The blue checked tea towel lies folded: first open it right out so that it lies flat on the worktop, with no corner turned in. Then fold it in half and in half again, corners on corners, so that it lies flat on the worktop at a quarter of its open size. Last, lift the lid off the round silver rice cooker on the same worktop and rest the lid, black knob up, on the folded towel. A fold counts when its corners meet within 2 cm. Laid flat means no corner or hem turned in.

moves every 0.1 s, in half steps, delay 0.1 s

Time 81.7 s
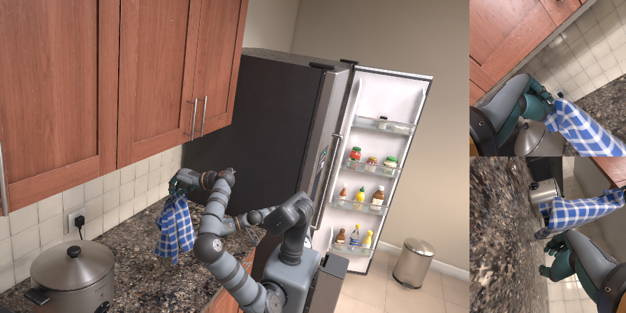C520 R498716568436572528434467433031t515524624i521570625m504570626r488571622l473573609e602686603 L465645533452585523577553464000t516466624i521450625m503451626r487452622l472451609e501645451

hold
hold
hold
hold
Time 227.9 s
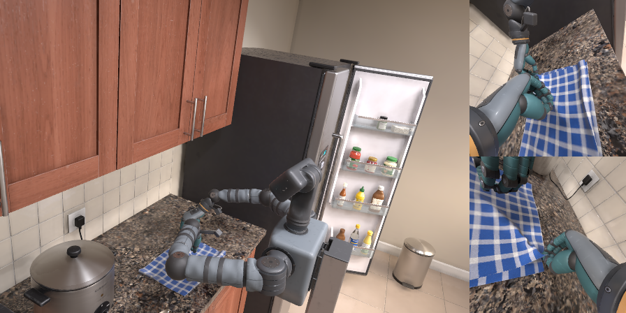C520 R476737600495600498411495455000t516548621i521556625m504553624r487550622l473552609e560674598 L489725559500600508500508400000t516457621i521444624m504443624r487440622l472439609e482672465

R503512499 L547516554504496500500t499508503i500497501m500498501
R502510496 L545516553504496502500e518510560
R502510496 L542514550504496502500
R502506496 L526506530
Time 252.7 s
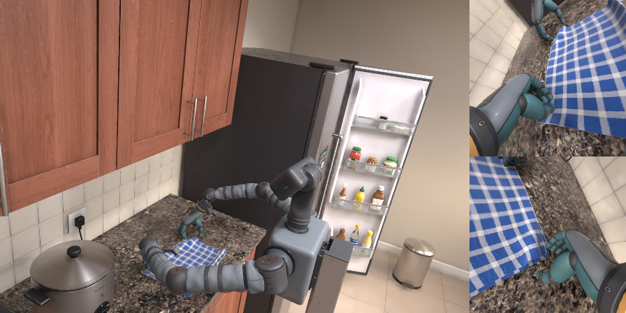C520 R480738603520598504404520482058t515510625i521583625m504583625r487584622l472586610e555664596 L449739538500600505504505400008t515465624i521442625m504442625r487441622l472439609e483680457

hold
Lm500500501
Lm500499500
Lm500499500
R503500499 L502498494
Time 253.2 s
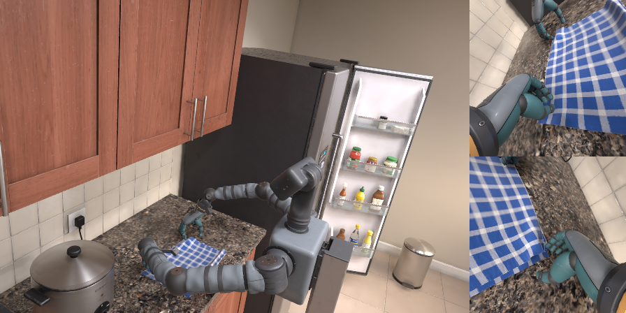C520 R480738604520598504404520482058t515510625i521583626m504583625r487584622l472586610e555664596 L449739537500600505504505400008t515465625i521442625m504442625r487441622l472439609e483680457

R501498498 L502496494
L502496496
Lt500501500m500499501
R503496497500500500500
R503488497i500501500 L508484497t500499499
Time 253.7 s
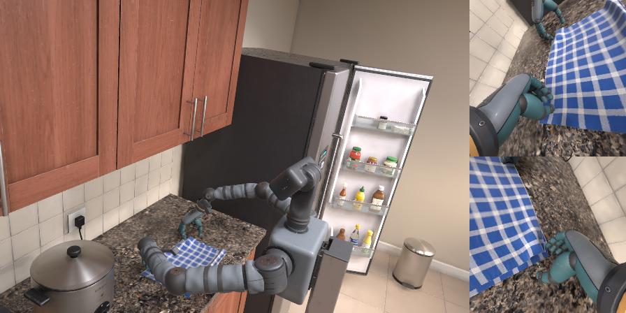C520 R479738604520598504404520482058t515510625i521584626m504583625r487584622l472586610e554664596 L448739537500600504504504400009t515466625i521442625m504442625r487441622l472439609e483680456

R501476498 L512466498m500500499
R501470498i500499500 L518460503t500499500
R501472498 L529462508
R506480500500498500500 L551470519
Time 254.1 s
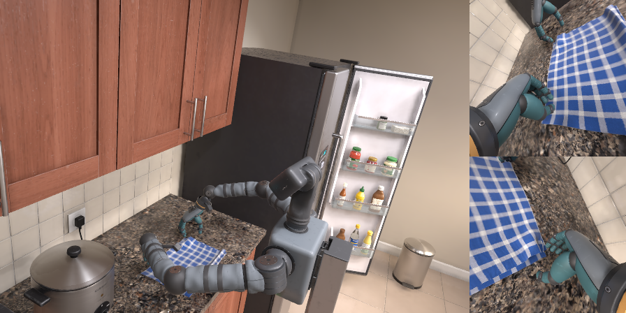C520 R479734604520598504404520482058t515510625i521584626m504583625r487584622l472586610e555662596 L450733538500600504504504400008t515465624i521442625m504441625r487441622l472439609e482677454

R514488504500492500500i500499500 L571478532
R520494504499488502500 L582484536
R522496505498488504500 L586484538e498482516
R522496505501490503500 L586484538
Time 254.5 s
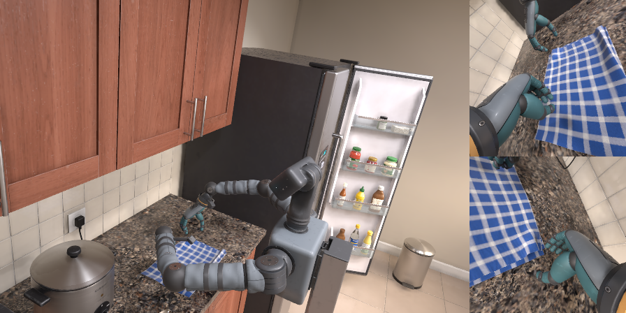C520 R481731605519598504405520477058t515510625i521583626m504583625r487584622l472586610e557662597 L464728544500600504504504400008t515465625i521442625m504441625r487441622l472439609e482674454

R521496502501490503500 L584482537
R521496502499488502500 L579488539
R520496504499488502500 L574496542
R513498501 L571502543
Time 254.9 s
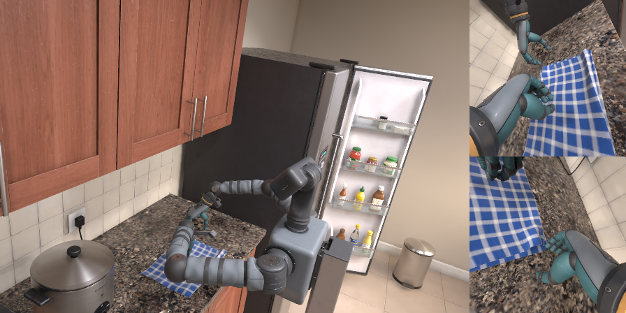C520 R485730606517598506407518468058t515510625i521583626m504583625r487584622l472586610e562662599 L482725553499600504504504400008t515465625i521442625m504441625r487441622l472439609e481671460

R505498498500498500500 L570504544
L570506546
L568506546e518502562
L568506546
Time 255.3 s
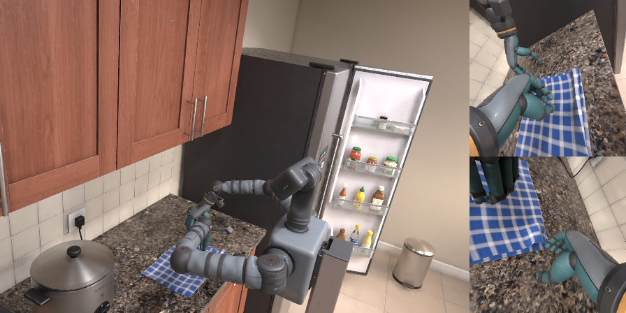C520 R487730607516599506408517465058t515510625i521583626m504583625r487584622l472586610e563662600 L498726563500600504504504400008t515465625i521442625m504441625r487441622l472439609e484672472

L564504544
L543502527
L517500507
hold
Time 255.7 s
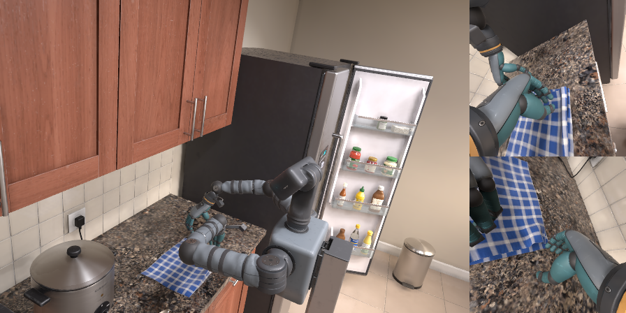C520 R487730607516599506408517466058t515510625i521583626m504583625r487584622l472586610e563662600 L510727573500600504504504400008t515465625i521442625m504441625r487441622l472439609e488673483

hold
hold
R503498497
R503504497 L500504500
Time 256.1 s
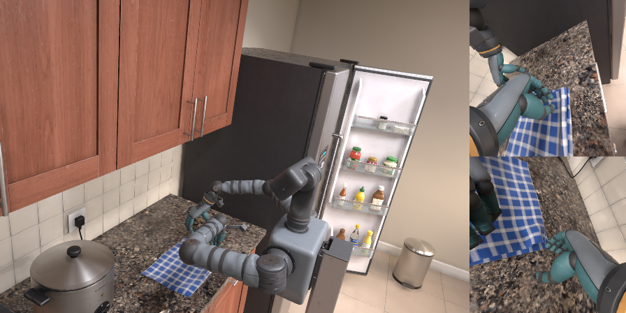C520 R486730607516598506408517466058t515510625i521583626m504583625r487584622l472586610e563662600 L510727573500600504504504400008t515465625i521442625m504441625r487441622l472439609e488673483

R504518495 L495516507
R502526494 L491524511
R502524496 L490526513
R503520497 L493526512
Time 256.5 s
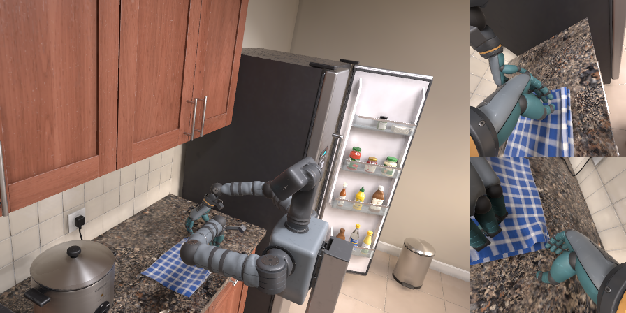C520 R487734607516598506408517466058t515510625i521583626m504583625r487584622l472586610e562664600 L509730575500600504504504400008t515465625i521442625m504441625r487441622l472439609e489675484

R504516495 L494524508
R502512494 L496520505
R502510496 L500518500
R502510496 L502516496
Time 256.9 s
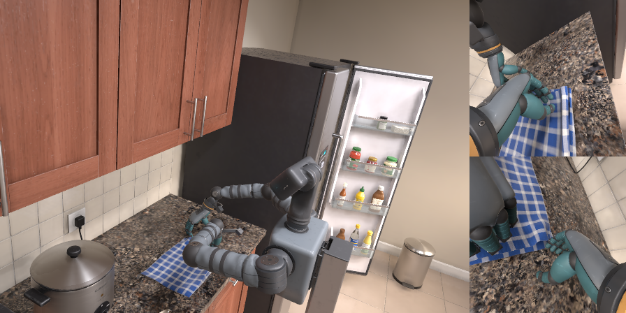C520 R487738607516599506408517466058t515510625i521583626m504583625r487584622l472586610e562666599 L507736577500600504504504400008t515465625i521442625m504441625r487441622l472439609e491678487

L502512496
Ri500502500 L501510498
L499508497
Ri500503500 L501506498
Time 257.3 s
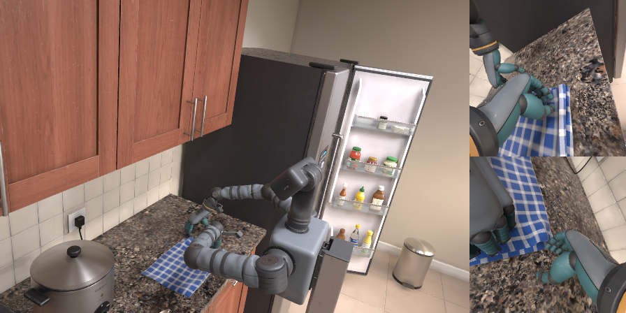C520 R486738607515599506408516466057t515510625i521581625m504583625r487584622l472586610e561667599 L507739577500600504504504400008t515465625i521442625m504441625r487441622l472439609e492680487

L502504496
L505502493
Ri500504500 L510502491
L513504490
